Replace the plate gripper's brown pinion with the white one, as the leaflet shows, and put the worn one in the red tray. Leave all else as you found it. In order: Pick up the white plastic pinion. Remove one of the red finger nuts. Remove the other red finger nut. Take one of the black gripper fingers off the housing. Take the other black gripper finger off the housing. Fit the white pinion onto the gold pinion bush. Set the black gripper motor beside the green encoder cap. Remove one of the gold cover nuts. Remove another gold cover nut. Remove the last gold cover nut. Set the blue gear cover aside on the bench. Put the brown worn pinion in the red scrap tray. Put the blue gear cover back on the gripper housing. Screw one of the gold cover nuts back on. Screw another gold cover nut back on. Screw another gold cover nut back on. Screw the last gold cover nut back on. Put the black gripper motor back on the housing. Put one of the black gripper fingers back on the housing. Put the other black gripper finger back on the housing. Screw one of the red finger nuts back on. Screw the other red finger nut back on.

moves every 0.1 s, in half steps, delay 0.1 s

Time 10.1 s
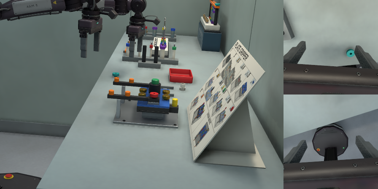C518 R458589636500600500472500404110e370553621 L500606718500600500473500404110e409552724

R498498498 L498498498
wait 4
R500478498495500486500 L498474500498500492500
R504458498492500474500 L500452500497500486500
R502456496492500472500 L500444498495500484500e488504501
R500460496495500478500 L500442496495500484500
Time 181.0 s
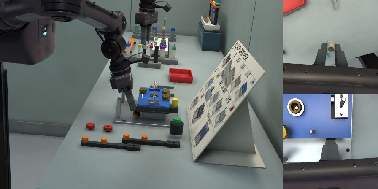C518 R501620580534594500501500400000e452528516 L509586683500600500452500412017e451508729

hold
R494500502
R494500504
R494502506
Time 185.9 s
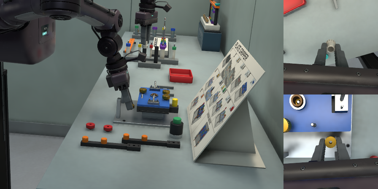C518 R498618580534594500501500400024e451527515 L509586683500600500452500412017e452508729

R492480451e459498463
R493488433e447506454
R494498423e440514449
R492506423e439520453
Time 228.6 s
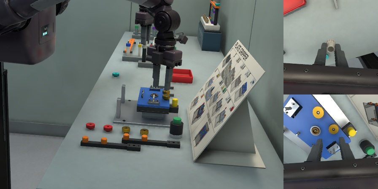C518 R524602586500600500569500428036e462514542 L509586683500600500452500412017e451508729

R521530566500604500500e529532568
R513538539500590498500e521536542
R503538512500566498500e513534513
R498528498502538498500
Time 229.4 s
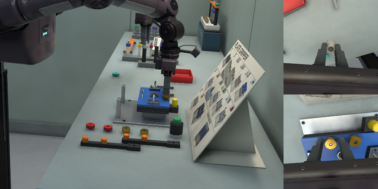C518 R528611599500600500493500400036e469523556 L509586683500600500452500412017e451508729

R498498498500498500464
hold
R496500498
hold
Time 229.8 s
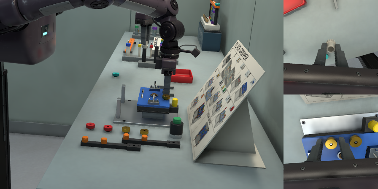C518 R528611599499600500494500400034e469523556 L509586683500600500452500412017e451508729

hold
hold
R496498500500476498500
R496498500500430498500
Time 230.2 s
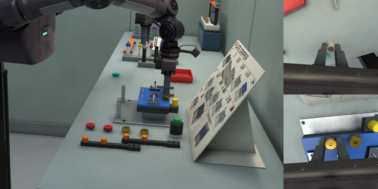C518 R528611599500600500496500400024e469523556 L509586683500600500452500412017e451508729

R496498500500400500500
R496498500500392500500e493474519
R496498502500392500500
R496498500500390500500
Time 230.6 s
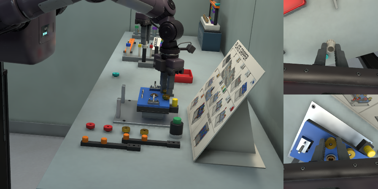C518 R528611599500600500564500423024e468519558 L509586683500600500452500412017e451508729

R496498500500390500500e499494512
R496498500500392500500e501502508
R496498500500392500500e501502508
R496498500500390500500e503504508
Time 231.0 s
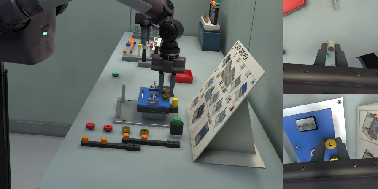C518 R528611599500600500600500496024e467515559 L509586683500600500452500412017e451508729

R496498502500390500500e504506506
R496498502500392500500e504506506
R496498502500392500500e504508506
R496498500500392500500e504506506
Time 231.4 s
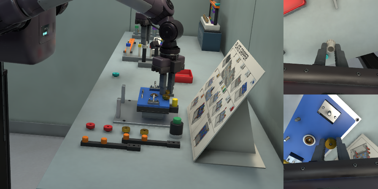C518 R528611599500600500570500572024e467515559 L509586683500600500452500412017e451508729

R496498500500390500500e503504508
R496498500500390500500e503504508
R496498502500392500500e503506508
R496498502500392500500e503504508
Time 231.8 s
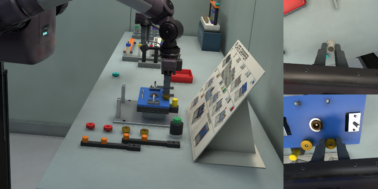C518 R528611599500600500493500600024e466515559 L509586683500600500452500412017e451508729

R496498502500390500500e503506508
R496498502500390500500e501504508
R496498502500392500500e501504508
R496498502500390500500e504506506
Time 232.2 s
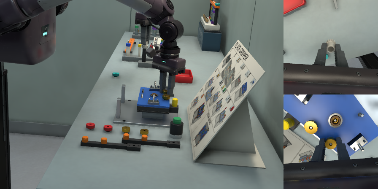C518 R528611599500600500422500562024e466515559 L509586683500600500452500412017e451508729

R496498502500390500500e504506504
R496498502500392500500e502502506
R496498502500392500500e499498510
R496498502500390500500
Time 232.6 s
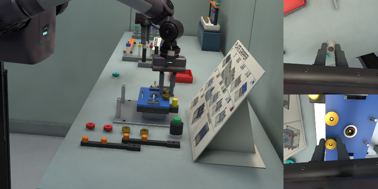C518 R528611599500600500401500484024e466515560 L509586683500600500452500412017e451508729

R496498502500416500500
R496498502500460500500
hold
hold
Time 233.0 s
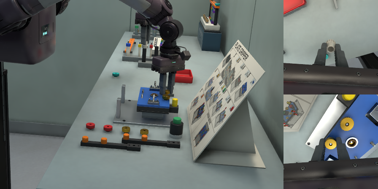C518 R528611599500600500421500439024e465512562 L509586683500600500452500412017e451508729

R496498498500500500500
hold
hold
hold
